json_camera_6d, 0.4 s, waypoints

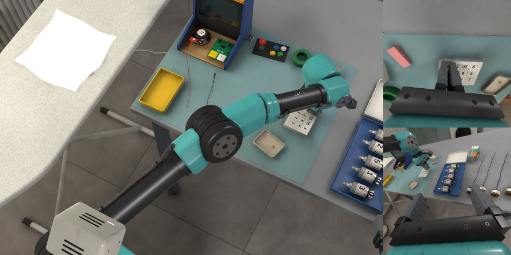R 493 236 1336, 12 -67 73, 99 16 -1, 94. L 370 -53 1690, 10 51 85, -61 71 -35, 5. Camera 2350, -5 -46 -89
{"right": {"position": [0.493, 0.236, 1.336], "rotation": [0.109, -0.723, -0.682, 0.987, 0.162, -0.014], "gripper": 0.094}, "left": {"position": [0.370, -0.053, 1.690], "rotation": [0.786, 0.485, -0.384, -0.610, 0.710, -0.353], "gripper": 0.005}}

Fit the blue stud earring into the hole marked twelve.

{"right": {"position": [0.493, 0.236, 1.336], "rotation": [0.109, -0.723, -0.682, 0.987, 0.162, -0.014], "gripper": 0.094}, "left": {"position": [0.372, -0.051, 1.689], "rotation": [0.786, 0.485, -0.384, -0.610, 0.710, -0.353], "gripper": 0.006}}
